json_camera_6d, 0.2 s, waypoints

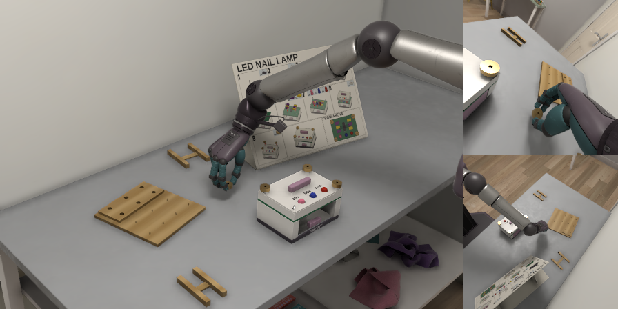R -10 71 1574, -4 87 49, -75 30 -59, 17, tips 15 29 124, 24 62 125, 6 62 126, -11 43 56, -22 42 51. Base. Camera 891, 3 -87 -49
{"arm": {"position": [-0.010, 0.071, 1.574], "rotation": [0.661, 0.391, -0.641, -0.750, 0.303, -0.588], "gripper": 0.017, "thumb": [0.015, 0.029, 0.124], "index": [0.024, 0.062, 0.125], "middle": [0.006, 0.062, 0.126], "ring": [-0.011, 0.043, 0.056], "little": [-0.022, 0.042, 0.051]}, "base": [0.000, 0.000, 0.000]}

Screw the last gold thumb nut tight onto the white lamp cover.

{"arm": {"position": [0.023, 0.031, 1.505], "rotation": [0.817, 0.311, -0.485, -0.575, 0.386, -0.721], "gripper": 0.003, "thumb": [0.015, 0.040, 0.122], "index": [0.024, 0.058, 0.124], "middle": [0.005, 0.056, 0.123], "ring": [-0.011, 0.044, 0.055], "little": [-0.022, 0.042, 0.051]}, "base": [0.000, 0.001, 0.000]}
